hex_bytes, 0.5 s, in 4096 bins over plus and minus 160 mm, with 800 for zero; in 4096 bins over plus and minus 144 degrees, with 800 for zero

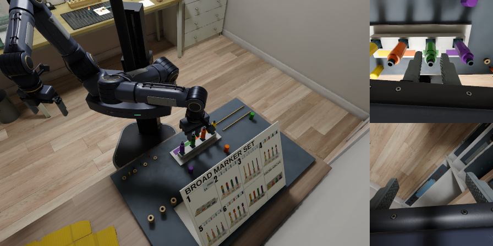R -518 649 564, 0 100 0, 100 0 -9, 110. L 47 755 525, -1 100 0, -84 0 -54, 29. Base. Camera 1726, 1 78 62, 100 -2 0

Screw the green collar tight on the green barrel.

8008008008008008000007FB8017F68027FF7B3CA0800800800
